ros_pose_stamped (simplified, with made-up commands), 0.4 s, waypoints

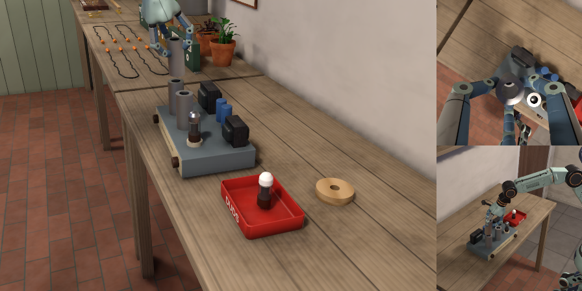R 522 377 242, 36 20 -91, 4 -98 -20, 37, tips 0 -27 145, 25 14 145, -21 11 145. Base. Camera 206 -589 502, 37 80 -47, 91 -41 2
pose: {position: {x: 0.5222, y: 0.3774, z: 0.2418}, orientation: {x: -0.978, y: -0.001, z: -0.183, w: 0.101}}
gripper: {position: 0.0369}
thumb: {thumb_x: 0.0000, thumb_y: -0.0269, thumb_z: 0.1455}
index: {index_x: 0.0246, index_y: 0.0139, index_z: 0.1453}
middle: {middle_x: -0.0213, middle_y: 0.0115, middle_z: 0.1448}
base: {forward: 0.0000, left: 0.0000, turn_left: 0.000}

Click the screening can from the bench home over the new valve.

pose: {position: {x: 0.5037, y: 0.2210, z: 0.2371}, orientation: {x: -0.976, y: 0.119, z: -0.170, w: 0.060}}
gripper: {position: 0.0223}
thumb: {thumb_x: 0.0000, thumb_y: -0.0039, thumb_z: 0.1353}
index: {index_x: -0.0016, index_y: -0.0067, index_z: 0.1293}
middle: {middle_x: 0.0023, middle_y: -0.0039, middle_z: 0.1307}
base: {forward: -0.0001, left: 0.0000, turn_left: 0.000}
